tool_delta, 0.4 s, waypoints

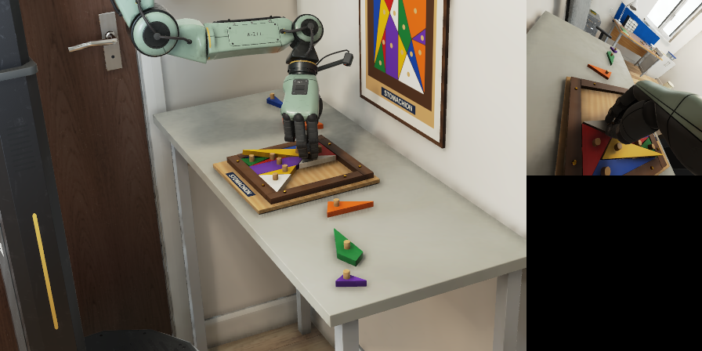R 54 788 1767, 0 100 -2, -19 -2 -98, 1, tips 20 44 149, 31 65 150, 9 64 150, -14 51 70. Base. Camera 834, -3 43 90, 100 6 0

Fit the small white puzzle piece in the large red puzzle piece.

R497495504500500500499t500506498i499496499m499496498r500500500
